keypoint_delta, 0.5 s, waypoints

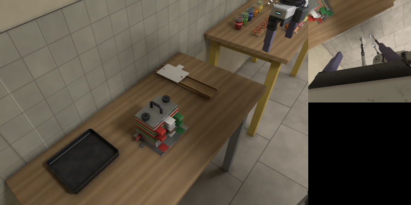R 364 398 652, 0 100 0, 80 0 60, 110. Base. Camera 856, -5 70 71, 100 7 0

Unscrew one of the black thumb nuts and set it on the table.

R500500500 B546592500
